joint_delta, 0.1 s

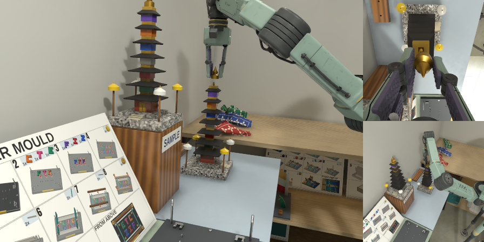R joints -46 123 74 83 58 108 -146, 712 -30 357, -1 0 -100, -99 -17 1, 25. Torso joints 609. Base. Camera 300 1048 427, 43 -88 -21, -89 -45 5

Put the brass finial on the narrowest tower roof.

R505495506507507487497492 B500500500
